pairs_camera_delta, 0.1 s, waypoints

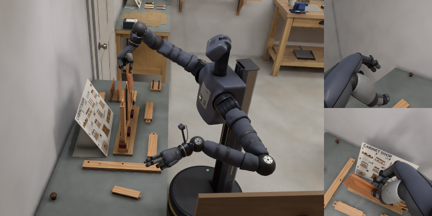R -175 -191 1677, 20 94 29, -98 16 14, 0, tips 15 38 124, 25 53 125, 7 54 125, -10 43 56, -22 42 51. L -47 242 1462, -80 44 41, 44 -5 90, 65, tips 15 -7 124, 23 -86 125, 6 -86 125, -10 -40 66, -21 -39 59. Base. Camera 1268, 5 -82 -56

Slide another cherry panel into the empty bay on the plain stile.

R: position x=-12 y=-2 z=+0 rotation rx=+10.1 ry=-5.3 rz=+6.3 grip=-1 thumb thumb_x=+3 thumb_y=+22 thumb_z=-9 index index_x=-4 index_y=-12 index_z=-5 middle middle_x=-2 middle_y=-10 middle_z=-4 ring ring_x=+0 ring_y=+0 ring_z=+0 little little_x=+1 little_y=+0 little_z=+0 | L: position x=+1 y=-1 z=+0 grip=+1 thumb thumb_x=+0 thumb_y=+0 thumb_z=+0 index index_x=+0 index_y=-1 index_z=+0 middle middle_x=+0 middle_y=-1 middle_z=+0 little little_x=+0 little_y=+0 little_z=+0 | base forward=+0 left=+0 turn_left=+0.0
